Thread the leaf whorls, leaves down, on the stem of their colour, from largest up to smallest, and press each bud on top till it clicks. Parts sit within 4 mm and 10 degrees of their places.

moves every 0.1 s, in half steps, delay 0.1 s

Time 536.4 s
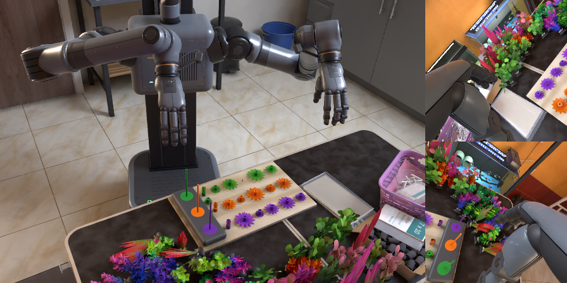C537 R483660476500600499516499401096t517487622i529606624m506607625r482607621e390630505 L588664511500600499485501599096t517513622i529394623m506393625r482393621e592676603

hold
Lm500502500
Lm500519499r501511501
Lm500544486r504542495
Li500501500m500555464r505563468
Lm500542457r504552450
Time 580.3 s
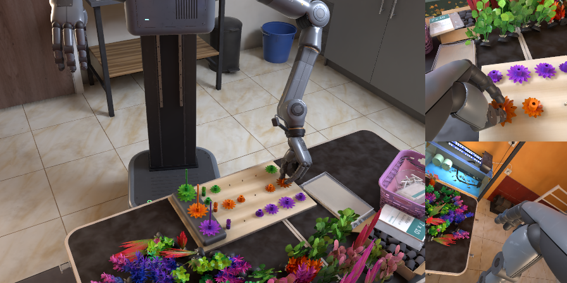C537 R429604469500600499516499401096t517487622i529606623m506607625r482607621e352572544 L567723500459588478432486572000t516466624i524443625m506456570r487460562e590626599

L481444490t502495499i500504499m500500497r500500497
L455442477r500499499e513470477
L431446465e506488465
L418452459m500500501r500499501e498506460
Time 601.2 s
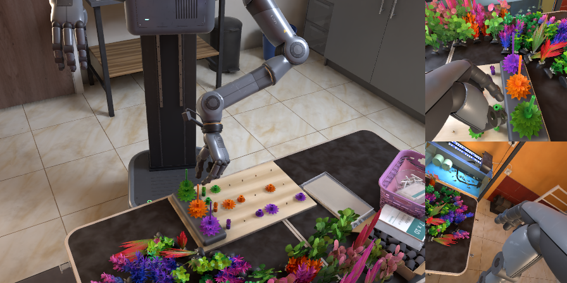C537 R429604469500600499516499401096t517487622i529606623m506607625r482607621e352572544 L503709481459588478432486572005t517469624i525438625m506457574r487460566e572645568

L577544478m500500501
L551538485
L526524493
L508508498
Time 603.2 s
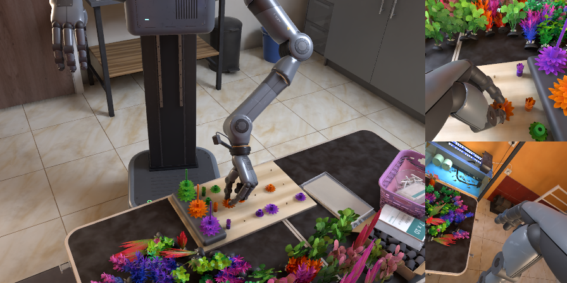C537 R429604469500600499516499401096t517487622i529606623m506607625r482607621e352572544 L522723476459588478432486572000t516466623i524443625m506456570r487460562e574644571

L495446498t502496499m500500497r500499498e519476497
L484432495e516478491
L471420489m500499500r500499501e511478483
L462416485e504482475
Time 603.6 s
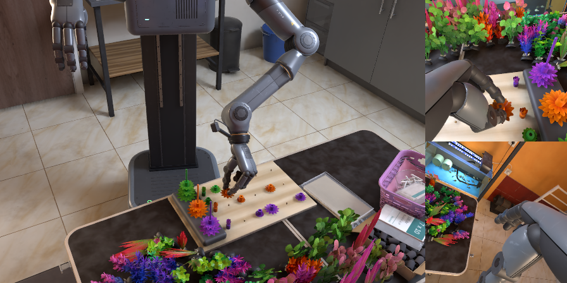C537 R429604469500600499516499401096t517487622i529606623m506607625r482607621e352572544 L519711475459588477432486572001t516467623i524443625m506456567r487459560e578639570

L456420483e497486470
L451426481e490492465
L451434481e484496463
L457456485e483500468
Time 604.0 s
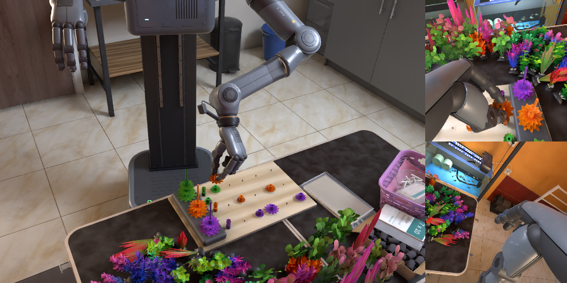C537 R429604469500600499516499401096t517487622i529606623m506607625r482607621e352572544 L509694471459588478432486572001t516467623i524443625m506455568r487458561e577636563

L465476487
L482492492
hold
hold
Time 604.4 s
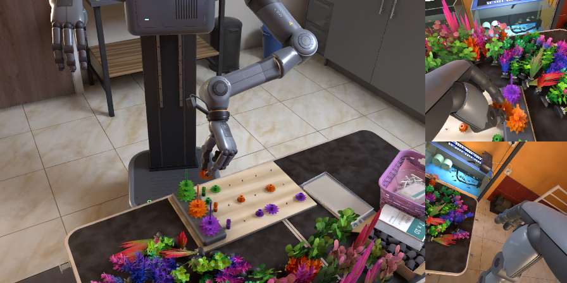C537 R429604469500600499516499401096t517487622i529606623m506607625r482607621e352572544 L504689469459588478432486572001t516467623i524443625m506455568r487458561e574636558

L501500502
hold
hold
L486502483
L472502465
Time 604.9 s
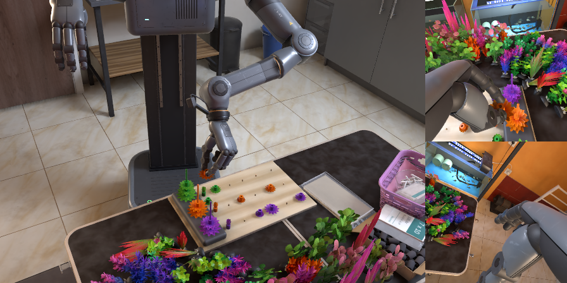C537 R429604469500600499516499401096t517487622i529606623m506607625r482607621e352572544 L504689469459588478432486572001t516467623i524443625m506455568r487458561e574636558

L470504466
L481506478
L491508491
L499510498
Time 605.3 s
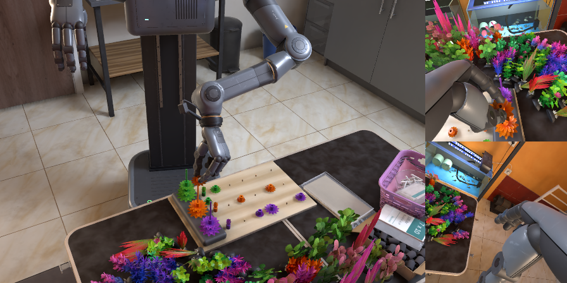C537 R429604468500600499516499401096t517487622i529606623m506607625r482607621e352572544 L498690463459588478432486572001t516467623i524443625m506455568r487458561e568638553

L500512500
L500512500
hold
hold
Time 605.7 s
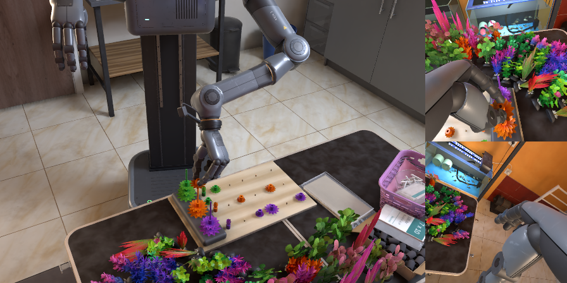C537 R429604469500600499516499401096t517487622i529606623m506607625r482607621e352572544 L498693463459588478432486572001t516467623i524443625m506455568r487458561e567639553

hold
L501518502
L500536500e494506501
L500552500e489510501
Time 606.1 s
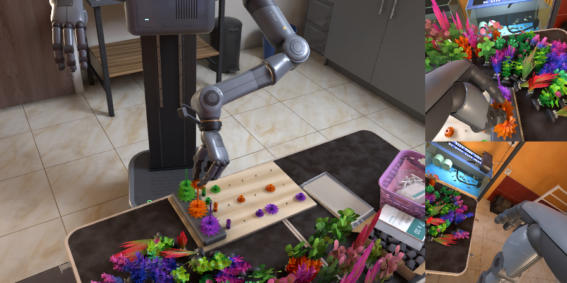C537 R429604469500600499516499401096t517487622i529606623m506607625r482607621e352572544 L498694463459588478432486572001t516467623i524443625m506455568r487458561e567640553

L500560500e486516503
L499554503
L500538500t501497500i499504499m500501500
L500520500t501499500i500501500m500501500
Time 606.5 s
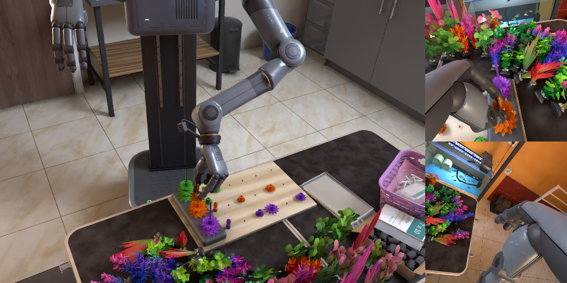C537 R429604469500600499516499401096t517487622i529606623m506607625r482607621e352572544 L498706463459588478432486572001t517467623i524443625m506455568r487458561e564643554

L500508500t500501500i500499500m500499500
Li500499500m500499500
Lt500502500i500498500
Lt500502500i500497500
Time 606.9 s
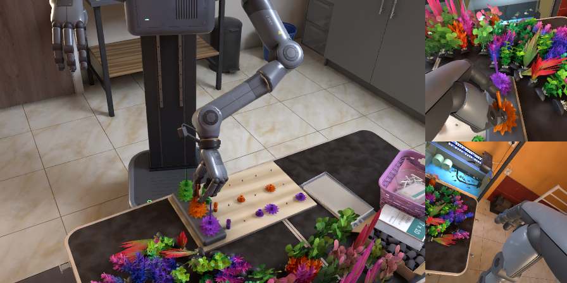C537 R429604469500600499516499401096t517487622i529606623m506607625r482607621e352572544 L498709462459588478432486572004t517468624i525441626m506455568r487458561e563644554

Lt500502500
Lt500500499i500497500m500501502r500500501
L511498508t500499500m500501504r500501503
L529492516i500500499m500501505r500501504
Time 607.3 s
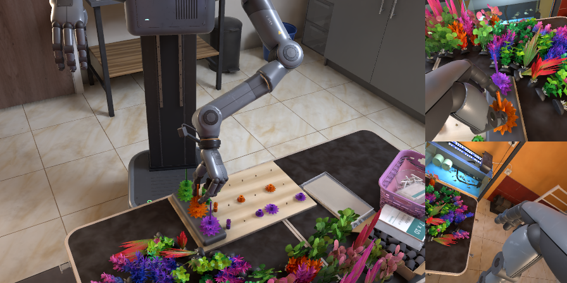C537 R429604469500600499516499401096t517487622i529606623m506607625r482607621e352572544 L498709463459588478432486572006t517470623i525438626m506456569r487458561e563644554

L556492524m500500504r500501504
L583500527m500500503e557474542
L600510525r500500502e559466545
L606516519e553468546
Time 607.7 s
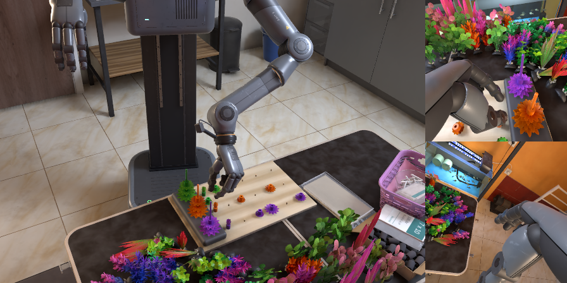C537 R429604469500600499516499401096t517487622i529606623m506607625r482607621e352572544 L512708468459588478432486572005t517469624i525439625m506456574r487460566e572641560

L607522516e545472544
L606526515e539472538
L605528513e532474533
L603530514e524478530
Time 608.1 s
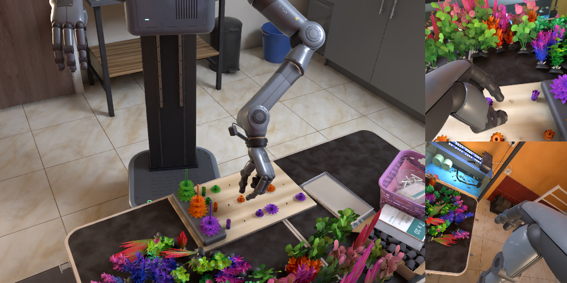C537 R429604469500600499516499401096t517487622i529606623m506607625r482607621e352572544 L535713471459588478432486572005t517469624i525438625m506456575r487460567e582634569

L591528512e515486524
L565526510e509494516
L537520505
L514510501
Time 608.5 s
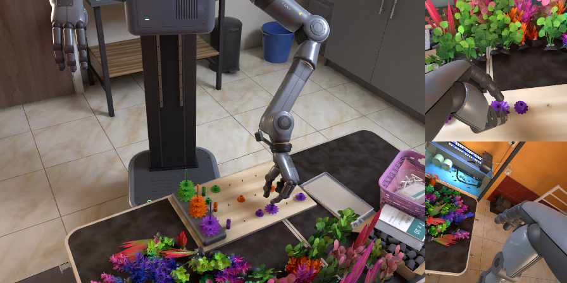C537 R429604469500600499516499401096t517487622i529606623m506607625r482607621e352572544 L552719473459588478432486572005t517469624i525438625m506456575r487459567e586631575

hold
hold
L502512495
L506524490
